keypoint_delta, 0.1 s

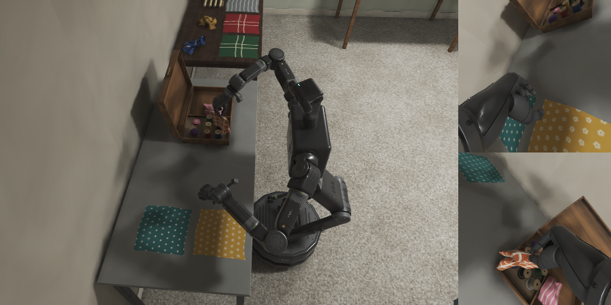R -69 1289 1298, 1 100 0, -96 1 -27, 0, tips 13 39 125, 17 52 126, 7 45 63, -10 43 56, -22 42 51. L -115 1383 804, -1 100 0, 66 0 -75, 22, tips 15 -21 125, 15 -72 126, 7 -44 74, -10 -40 66, -21 -39 59. Base. Camera 2336, -1 78 62, 100 2 0

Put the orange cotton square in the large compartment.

R500501532503499499503500501t506531486i506469484m500500500r500500500l500500500 L500500500497500503503500496t500500500i500500500m500500500r500500500l500500500 B500500500
